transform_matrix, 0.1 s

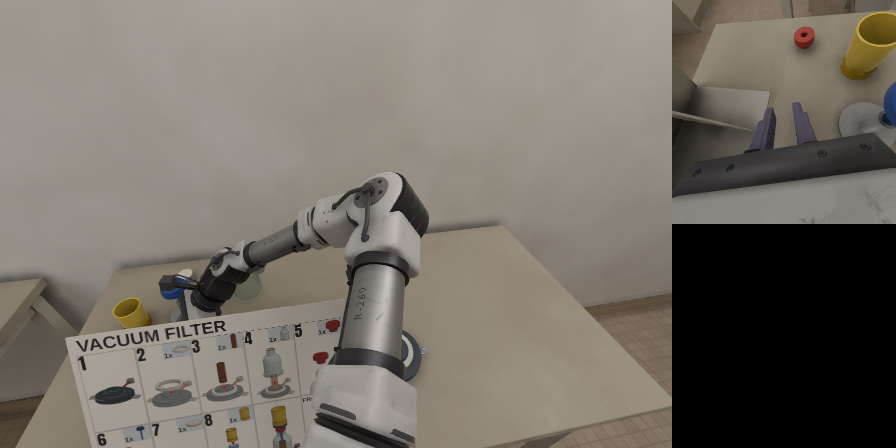R 645 279 69, -26 68 -68, 94 33 -3, 25. Base. Camera 255 -14 666, 77 -13 -62, -17 -99 0
matrix: -0.207 0.944 -0.257 0.645 0.652 0.329 0.683 0.279 0.730 -0.026 -0.683 0.069; gripper: 0.025
base: 0.000 0.000 0.000

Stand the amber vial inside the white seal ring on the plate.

matrix: -0.231 0.948 -0.217 0.651 0.737 0.316 0.598 0.268 0.636 -0.022 -0.772 0.092; gripper: 0.054
base: 0.000 0.000 -0.001
